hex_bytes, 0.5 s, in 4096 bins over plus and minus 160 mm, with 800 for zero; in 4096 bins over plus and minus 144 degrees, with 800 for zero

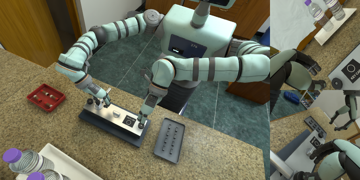R -103 525 334, 0 100 0, 90 0 -43, 29, tips 13 18 104, 20 60 105, 5 60 105. L 73 492 255, 0 100 -1, 44 1 90, 20, tips 12 -23 105, 20 -56 106, 5 -56 106. Base. Camera 646, 6 79 61, 100 -8 0

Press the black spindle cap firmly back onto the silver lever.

80C800871800800800A1F8008008008008008008008008007FC8057FC800800800C00800800800800800800800800800800800800
